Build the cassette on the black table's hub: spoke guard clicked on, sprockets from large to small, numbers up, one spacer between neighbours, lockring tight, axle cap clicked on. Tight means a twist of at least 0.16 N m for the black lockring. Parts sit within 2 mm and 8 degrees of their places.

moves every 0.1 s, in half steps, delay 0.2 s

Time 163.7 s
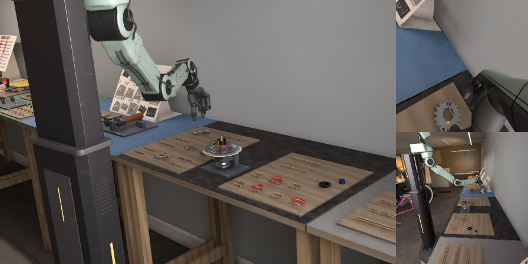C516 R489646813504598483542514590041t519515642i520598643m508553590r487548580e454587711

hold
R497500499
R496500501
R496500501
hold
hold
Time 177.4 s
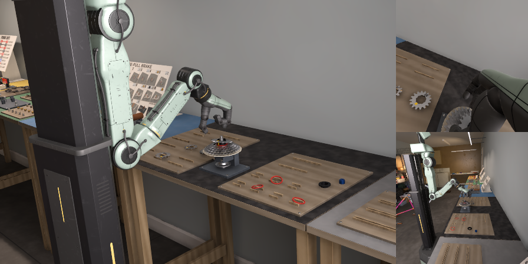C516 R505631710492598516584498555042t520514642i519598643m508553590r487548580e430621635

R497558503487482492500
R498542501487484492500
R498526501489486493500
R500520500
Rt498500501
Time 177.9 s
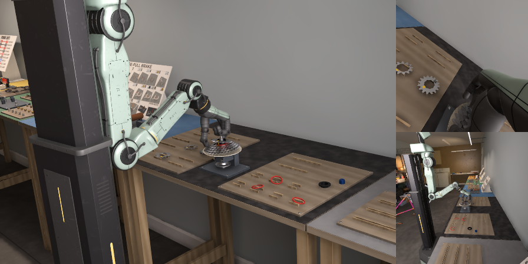C516 R504643712499600501573500569042t521514642i519598643m508553590r487548580e428621633

Rt498500502
Rt497500502
R501520497501496497500
R503524497501488497500
R503526497504476499500t496499502
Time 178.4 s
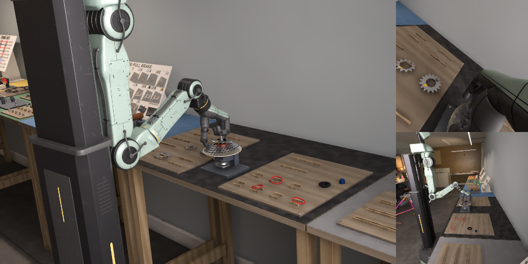C516 R504643712499600499571501570041t521515642i519598643m508553590r487548580e429621634

R505530496504460499500
R506532494505448496500t493499502
R506534494505446496500
R508536493505452496500t489498502
R510536492505470496500t482497501
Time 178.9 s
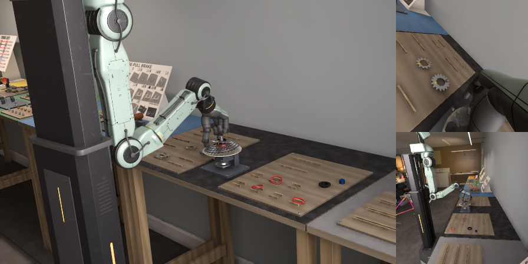C516 R503643712499600499545502589040t529516642i519598643m508553590r487548580e432621637

R513536493t478496501
R514536493507494495500t476495501
R515534495507494495500t474494501
hold
hold
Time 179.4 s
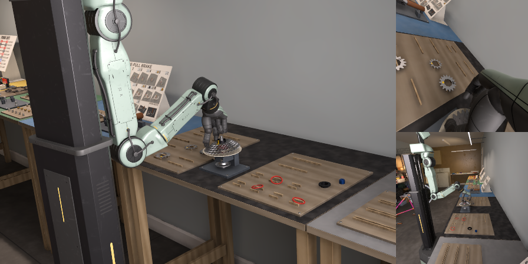C516 R502644712498600499530502595037t532519640i519598643m508553590r487548580e435621639

Rt475494501
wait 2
R520538491507484495500
R524542489507470495500
R528544490507454495500t475494500
R531544491509440495500t473491501
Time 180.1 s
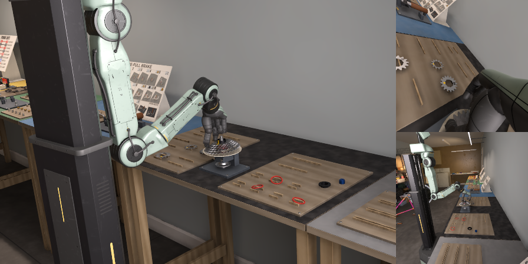C516 R502644712498600499528502596038t531518640i519598643m508553590r487548580e435621639

R533546492510438492500t471489502
R538544493510446492500t468486502
R514506504501500502500t467484501i500499498
Rt465479501
Rt472480499
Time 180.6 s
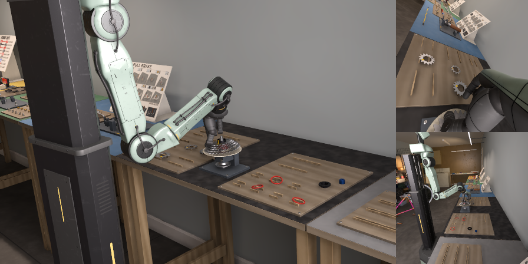C516 R501644711498600498487502599029t540528638i519598643m508553590r487548580e444620644

Rt473483498
Rt474484498
R523508492504492499500t473485499i500500501
R525488491504488499500i500501502
R525462493504482499500t476485500i500501502
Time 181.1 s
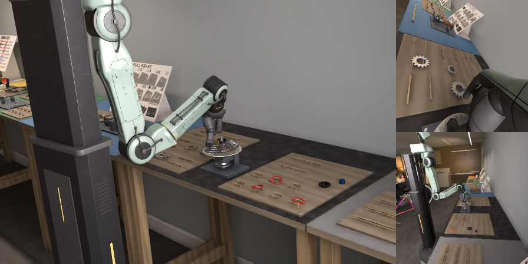C516 R500644713497600498496502600036t530520638i520597641m508553590r487548580e442621643

R528436490505476496500
R532426489505468496500
R525454491503472501500t501502501
R520488495500478500500t510506503
R510530499502470499500t511508502
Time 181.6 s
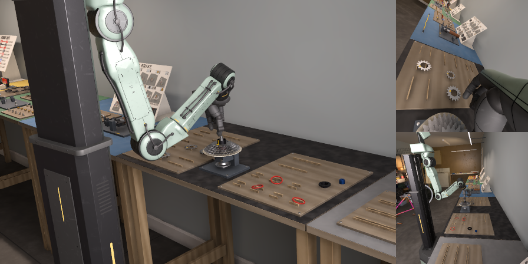C516 R505631711499600501480499598049t507507639i519598644m508553590r487548580e450619647

R506560498502460499500t506503502
R506566498502460499500
R502566495502464499500t502492503
R502554493502468499500t504487503
R498552494503480501500t502484505
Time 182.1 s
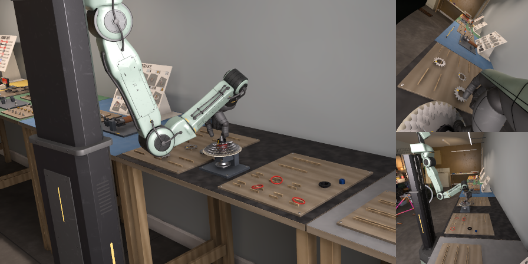C516 R507639712500600501450499587031t518526639i519598644m508553590r487548580e457618650

Rt502480506
Rt502478507
Rt501477507
R500546494t500476507
R499546492t499476506
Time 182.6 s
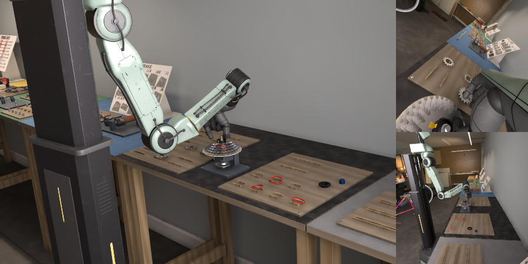C516 R507640711503600500440502580030t521526637i519598644m508553590r487548580e460617652

Rt499475506
Rt498474505
Rt498473505
R501544491
R501534491t498473505e484496484
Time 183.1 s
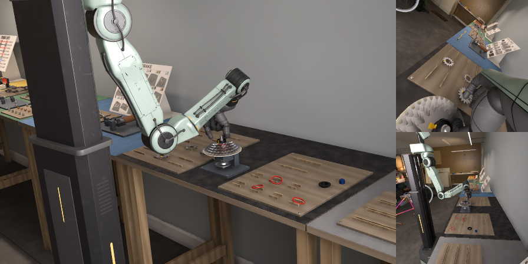C516 R507641712503600500440502580032t521525636i519598644m508553590r487548580e460617653

R503518490e484480484
R503498490t499474504e486466486
R505478490t499476502e492460490
R502466493t500484499e495458493
R499458496t501496498e498458494
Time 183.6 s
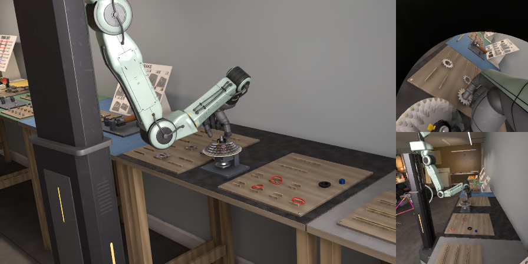C516 R507638711501600500440501580050t517507641i519598644m508553590r487548580e459612652

R496464499t501509502e497460497
R496480501t501513503e495466498
R501494502t501512502
Rt500508500
Rt500504500
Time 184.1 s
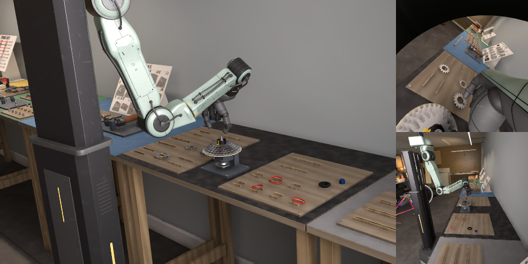C516 R507630711500600502440498580048t519509642i519598644m508553590r487548580e458602651

hold
hold
R517492494500510500500t502505493i501496494
R541486483498520501500t502506490i502493489
R575490467496522499500i501496492
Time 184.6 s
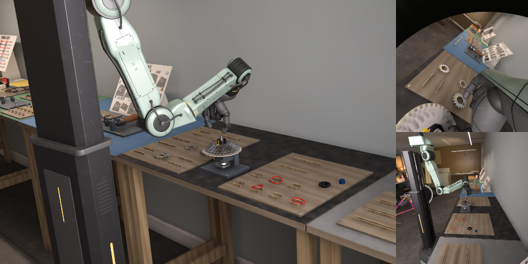C516 R507630711500600502440498580042t519514642i519598644m508553590r487548580e458601651

R600498452495520498500t501504493i501496494
R599506444495516498500t501503497i500499499
R586514438492512496500t500505501i501495499m500500499r500500499
R570526429492516494500t500499499i500500498m499500500r500501500
R559536420491520493500t500500499i500501500r500500501
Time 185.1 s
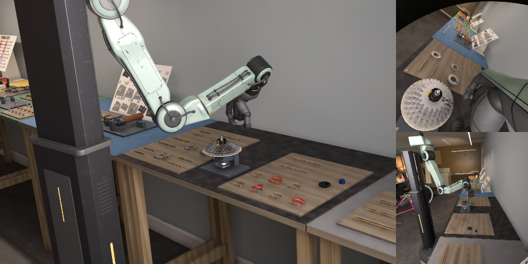C516 R527628701500600499455501589029t522523630i522590632m508553590r487548580e468598650

R543544411491524493500t501509496i501491496m500500498r500500498
R530544405493528492500t500500499i500499499m501500500r500499500
R515544397493528492500t501502499i501498499
R499542396491528493500t500496500i499505501r500500501
R486538401490528491500
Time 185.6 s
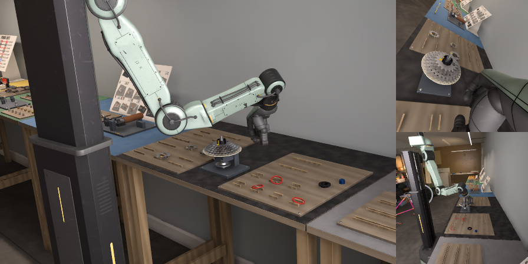C516 R543639675504600491478509597023t522527629i523585630m508553589r487548579e470598643

R479532410492526490500
R476526426493524492500
R477522440494522494500
R483516457494520494500
R489510474496516495500
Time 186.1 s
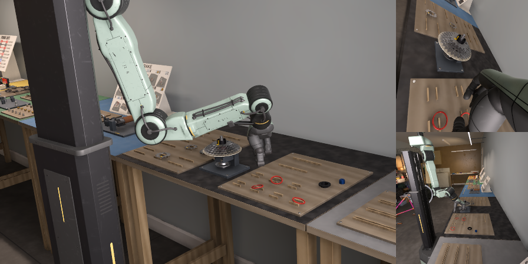C516 R539648650508598484503516599027t522525628i522588630m508553589r487548580e456602636

R494504489497508497500
R497500497
hold
hold
R499518503
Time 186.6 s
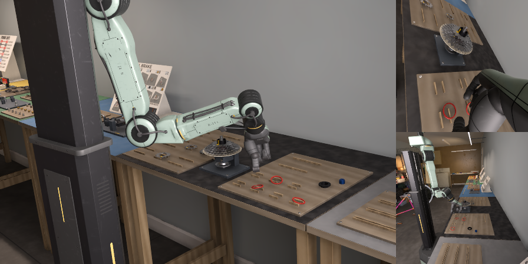C516 R537650645510598481513518598027t522525628i522588630m508553589r487548580e449604636

R499534504
R499540504
R499540503
R498536501
R500530500
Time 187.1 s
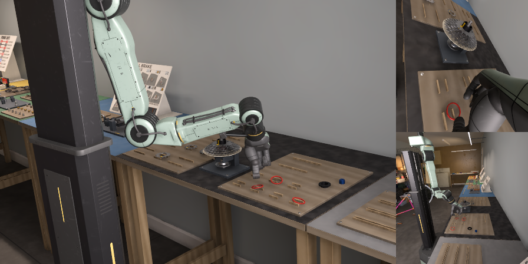C516 R537656645509598481513518598027t522525628i522588630m508553589r487548580e448604636

R499524498
R501520497
R501514497
R502508499
R499506498
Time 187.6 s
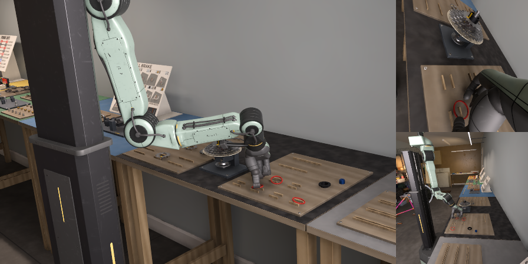C516 R537664645509598481513518598027t522525628i522588630m508553589r487548580e448604636

hold
Ri500500501
hold
Rt500501500i500499501
R499506498t500505500i500496501
Rt501508500i501492501
Rt500504500i500496501
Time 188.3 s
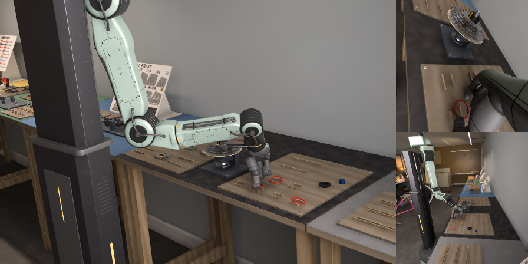C516 R537664645510598481513517598026t522525628i522588630m508553589r487548580e448604636

Ri500496501
R499506498t500498500i500499500
Rt500500499i500497499m500500497r500500497
Rt501502499i501496499m500500496r500500496
Rm500500496
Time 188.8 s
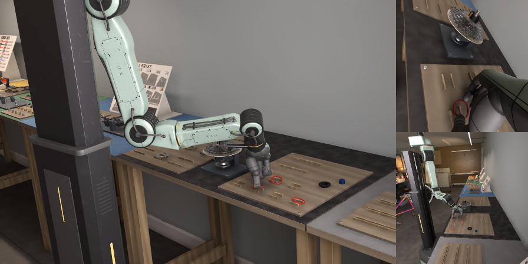C516 R537664645510598481513517598019t522529629i523582630m508553589r487548580e448604636

Rm500500496r500500497
Rm500500496r500500497
Rt500502499m500500496r500500497
Rm500500496r500501497
hold
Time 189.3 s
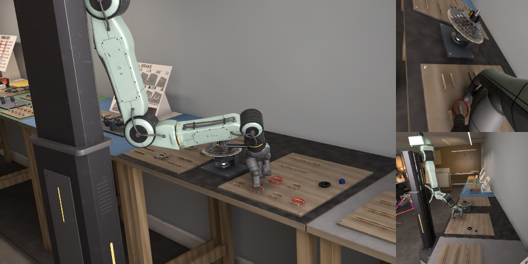C516 R538665645510598481513518598019t523529629i523582629m508553583r487548574e448604636

Rm500501498r500501498
R498504501
R498502501r500501498
R497496499
R497492499
R500486500
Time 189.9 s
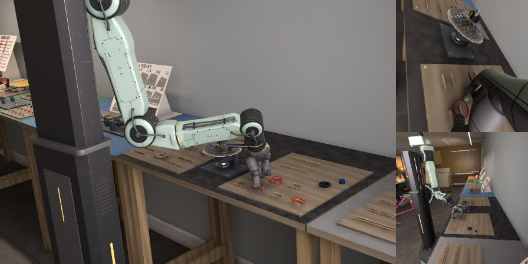C516 R537664645510598481513518598020t523529629i523582630m508554578r487550570e448604636

R501480502
R501478502
R500482500
R500490500
hold
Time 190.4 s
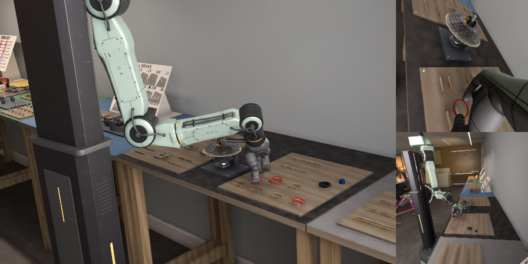C516 R537660645510598481513518598019t523530629i523582630m508554578r487550569e448604636

R500500500
hold
R499498503
R491484516
R483468536503500501500
R471450557505500502500
R463434575506500504500
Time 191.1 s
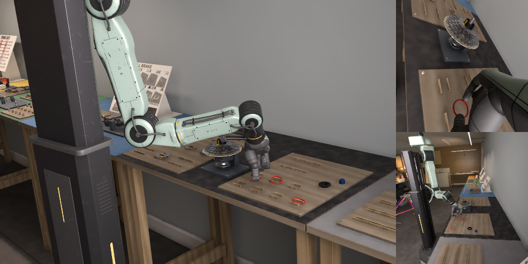C516 R537658647509598481513518598019t523530629i523582630m508554578r487550569e447604636

R457428583506500506500
R458426585508500506500
R459430582511500507500
R461440577512500509500
R466458567512500509500
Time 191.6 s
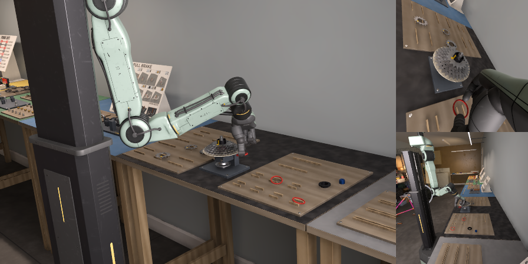C516 R526640667507599486512514598019t523530629i523582630m508554578r487550569e442605638

R472476559511500507500
R471492563511500507500
R466500567511500507500
R469504562511500507500
R476510551510500505500
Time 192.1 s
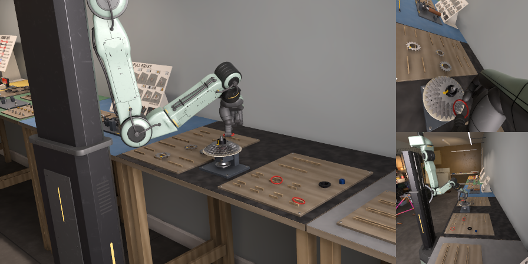C516 R517630686501600494512505599019t523530629i523582630m508554578r487550569e441605640

R487520528508500504500
R496528508506502504500
R500526500505502502500
R500518500
R500508500
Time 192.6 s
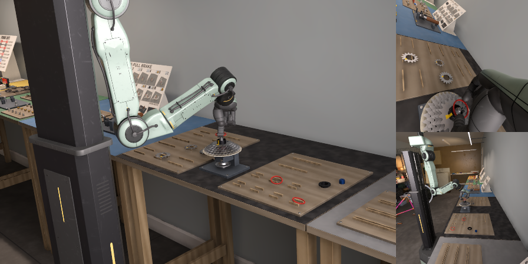C516 R511634697496600501512499599019t523530629i523582630m508554578r487550569e438605640

hold
hold
hold
R502504499499500498500
R502506499500500494500
R500506500
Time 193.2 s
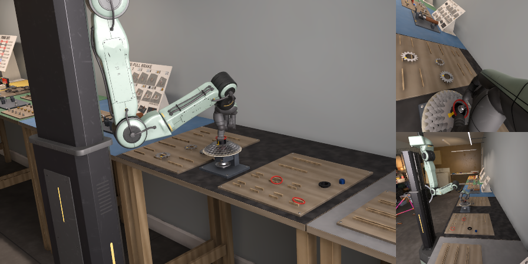C516 R511636697496600502512498599019t523530629i523582630m508554578r487550569e437605639

R498504501
R498504501
R500504500t499502499
R500504500
R500504500
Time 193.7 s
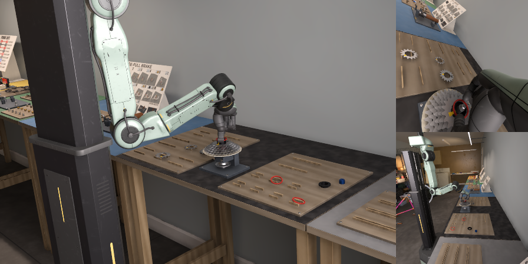C516 R511638697498600502512498599019t523530629i523582630m508554578r487550569e435605639

hold
hold
hold
R500506500495500498500
R500512500490500497500
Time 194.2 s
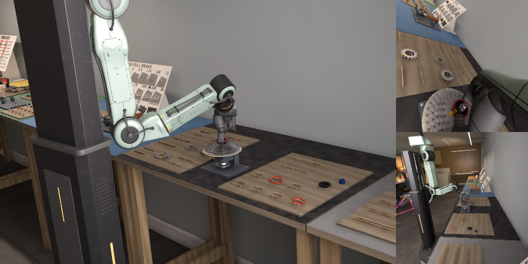C516 R511639697498600502512498599019t522530629i523582630m508554578r487550569e435605639

R500512500
R500508500
R500504500
hold
hold
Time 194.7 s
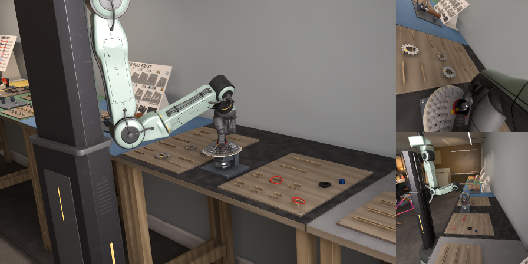C516 R511641697499600498512502599019t522530629i523582630m508554578r487550569e435605639

Rt500501500i500498499
Rt501500500i500499500
Rt500499500i500501500
hold
Rt500498500i500502500
Rt500497500i500504500m500499504r500499503
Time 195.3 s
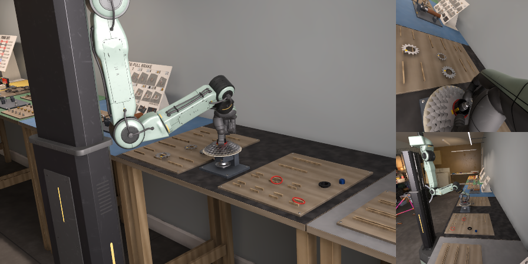C516 R511641697500600498512502599020t522529629i523583630m508554578r487550569e435605639

Rt500497500i499503500m500499507r500499506
Ri499502500m500500507r500499507
Rm500500506r500499506
R500498500m500500504r500499504
R500496500r500500503
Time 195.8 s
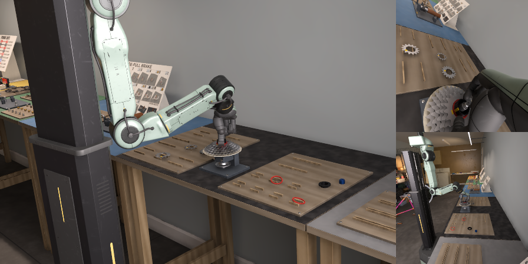C516 R511641697500600498512502599025t522526629i522587630m508553586r487549576e435605639

R500494500m500500502
R500492500r500500501
R500488500
R500476500
R500462500
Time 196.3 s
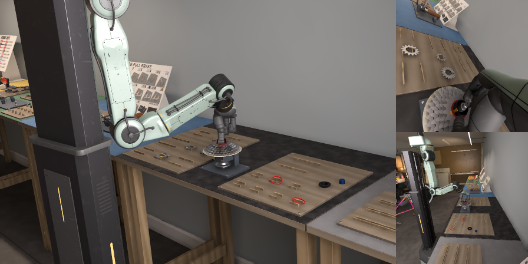C516 R511639697500600498512502599025t522526629i522587630m508553590r487549580e435605639

R500458500
R500464500
R500474500
R500488500
hold
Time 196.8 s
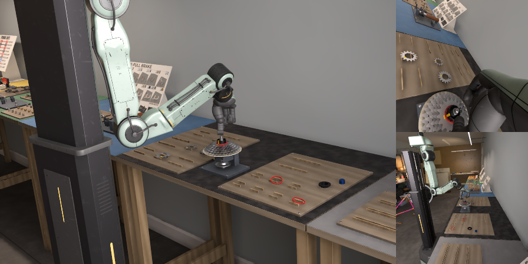C516 R511630697500600498512502599025t522526629i522587630m508553590r487548580e438605640

hold
R492502520t499497501i499504501
R486502543500498500500t496493506i498507506
R479502567t496492509i498507509
R472504584t498495507i498505507
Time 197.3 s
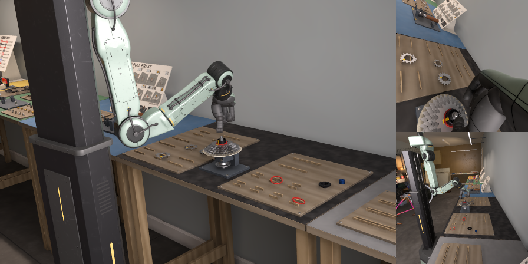C516 R510629700499600498512502599028t522524630i522589631m508553590r487548580e439605640

R472512584502498499500
R476520576
R477534574504498499500t500500501
R477546572504498499500t501499500
R477548567504498501500t501499500
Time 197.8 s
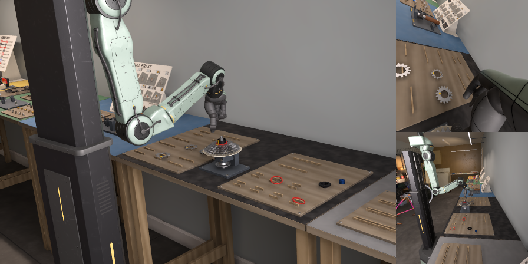C516 R504633721500600498510502599038t519517638i520596640m508553590r487548580e441605643

R480544562504498501500
R484536550504496499500
R488528538
R492518526
R495512517
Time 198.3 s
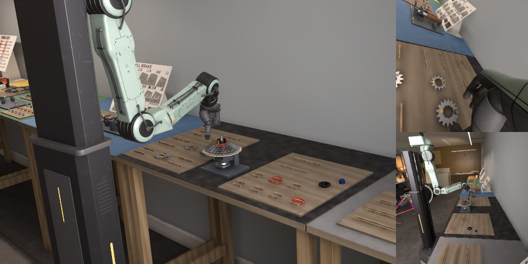C516 R498645738500600499507501600039t520516638i520596640m508553590r487548580e442604647

hold
hold
hold
R500516500
R500532500500498500500
